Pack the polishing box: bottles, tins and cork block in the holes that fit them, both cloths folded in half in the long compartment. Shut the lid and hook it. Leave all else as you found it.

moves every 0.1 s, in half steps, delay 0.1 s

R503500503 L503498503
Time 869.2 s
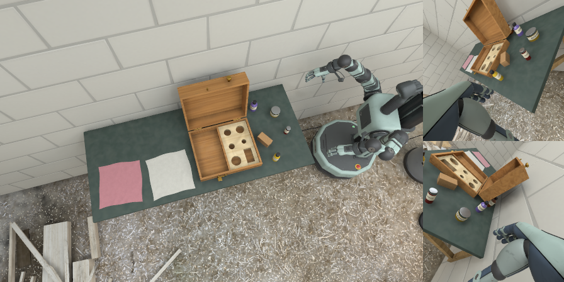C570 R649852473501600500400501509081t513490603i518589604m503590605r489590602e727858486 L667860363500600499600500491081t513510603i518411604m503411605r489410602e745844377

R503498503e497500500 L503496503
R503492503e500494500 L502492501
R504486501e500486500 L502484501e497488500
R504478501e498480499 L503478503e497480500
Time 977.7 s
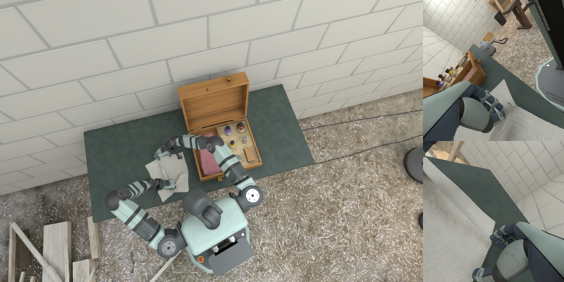C570 R420905370499600499404499473056t512505604i518573605m503573605r489574603e499815358 L435905323501600500403501475000t514469603i518457604m503463605r489462602e392795288

R493534487 L501528498
R498530490 L503516497
R499522494 L503508497
R501514498
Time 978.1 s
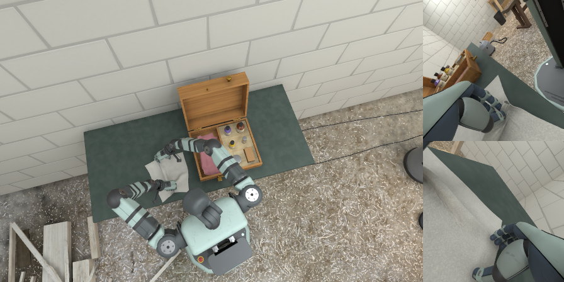C570 R418912368499600499404499473055t512505604i518573605m503574605r489574603e496821357 L435910323501600500403501475000t514469603i518456604m503463605r489462602e391800291

hold
Rt500502501
hold
hold
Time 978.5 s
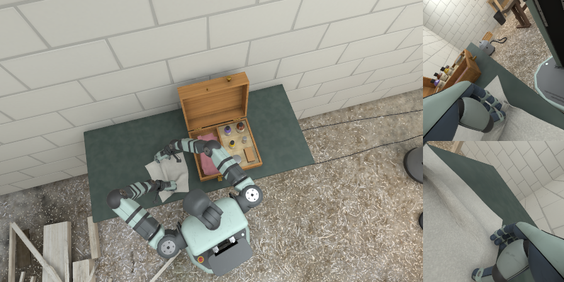C570 R418912368499600500404499473056t512504604i518573605m503573605r489574603e496823356 L435910322501600500403501475000t514469603i518456604m503463605r489462602e391801291

Ri500499500
Rt500505500i500495500m500496500r500497500 Lt500489496i499507497m501504497
R506508499i500494500m500495500r500496500 Lt500487495i499508497
Ri500494500m500495500r500496500 Li499509496m501505497
Rt500506500i500495500m500495500r500495500
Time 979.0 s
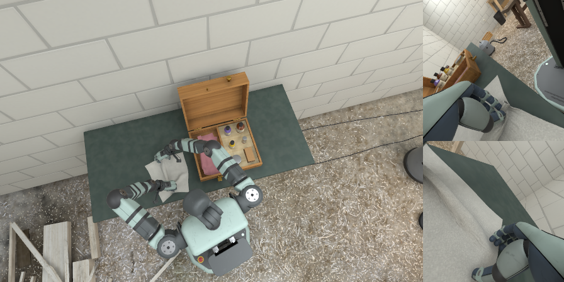C570 R418912368499600500404499473052t512505604i518568605m503570605r489571603e496823356 L435910322501600500403501475000t514468603i517456604m503463605r489462602e391801291

Ri500495500m500495500r500495500
Ri500495500m500495500r500495500
Rt500506500i500496500m500495500r500495500
Ri500496500m500495500r500494500
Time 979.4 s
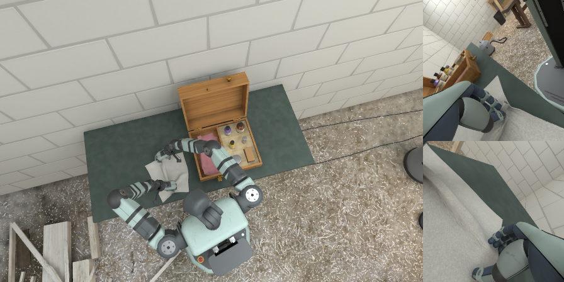C570 R418912368499600500404499473046t513505604i518561605m503566605r489565603e496823356 L435910322501600500403501475000t514468603i517456604m503464605r489462602e391801291

Rt500502500i500496500m500495500r500494500
Ri500496500m500495500r500494499
R504508498i500496500m500495500r500494500
R506508499500502500500i500496500m500495500r500494500
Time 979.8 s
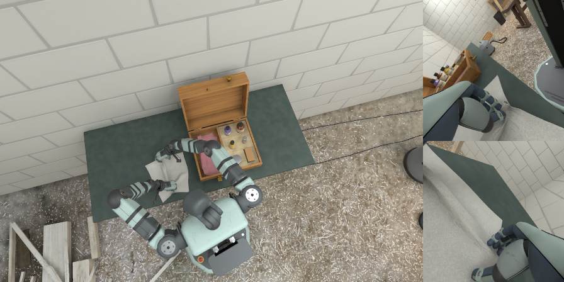C570 R417912368498600500404499473044t513504604i518557605m503564605r489557602e496823356 L435910322501600500403501475000t514468603i517456604m503464605r489462602e391801291

Ri500496500m500499500r500495500
Ri500496501r500494500
Ri500496500r500494500
Ri500494500r500494500
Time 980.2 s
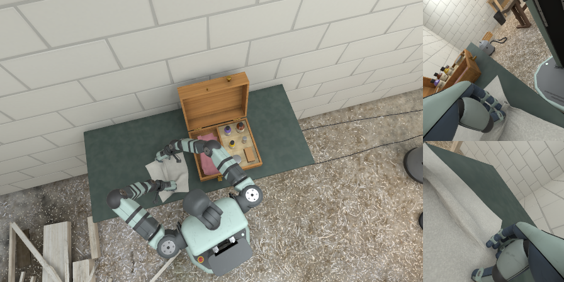C570 R417912368498600500404498473042t512504604i518553606m503563605r489550602e496823356 L435910322501600500403501475000t514468603i517456604m503464605r489462602e391801291

Ri500496500
Rt501512500i499493498m500497499r500504500
Rt501520499i499489496m500494499r500504500
Rt501524496i499485494m500492498r500502500
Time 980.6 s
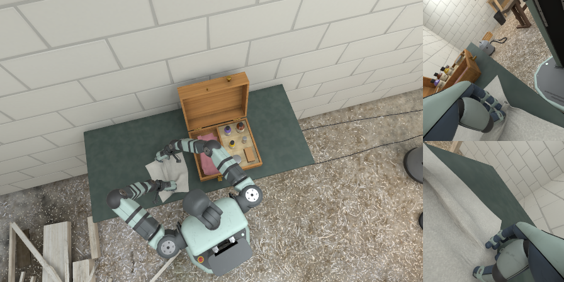C570 R417912368498600500404498474036t513508604i518551606m503561605r489548602e496823356 L435910322501600500403501475000t514468603i517456604m503464605r489462602e391801291

Rt501523496r500498500
Rt501521496i500493498m500495499r500496500
Rt501517497i500495500m500496500r500496500
Rt501513497i500495500m500495500r500496500
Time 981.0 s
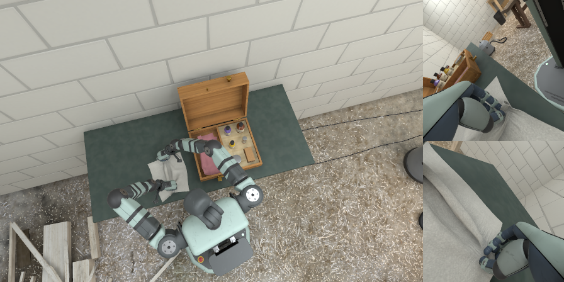C570 R419913369499600500403499474008t513524603i517537601m503553603r489547603e496823356 L435910323501600500403501475000t514468603i517456604m503464605r489462602e391801291

Rt501513497i499495500m500495500r500495500
Rt501512496i499494498m500494499r500494500
Rt502513496i499493497
Rt502514496i499492496m500496500r500496499
